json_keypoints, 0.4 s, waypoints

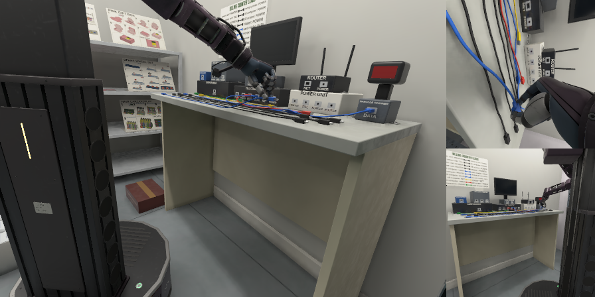R 35 -571 905, -44 -47 -77, 73 -69 0, 5, tips 13 26 104, 13 51 105, 5 36 57, -8 34 51, -18 33 46. Base. Camera -588 -476 939, 95 4 -31, 7 -100 6
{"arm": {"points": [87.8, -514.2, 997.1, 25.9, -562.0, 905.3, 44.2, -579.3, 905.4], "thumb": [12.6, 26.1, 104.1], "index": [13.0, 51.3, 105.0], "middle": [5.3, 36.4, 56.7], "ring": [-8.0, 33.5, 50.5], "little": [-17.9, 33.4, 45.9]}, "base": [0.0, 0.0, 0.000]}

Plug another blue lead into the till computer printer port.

{"arm": {"points": [150.1, -498.8, 1045.2, 109.3, -566.3, 954.1, 127.5, -574.7, 954.4], "thumb": [13.6, 33.6, 102.0], "index": [14.4, 43.8, 102.4], "middle": [5.3, 37.0, 54.0], "ring": [-8.0, 34.0, 48.7], "little": [-18.0, 34.4, 44.0]}, "base": [0.0, 0.1, 0.000]}
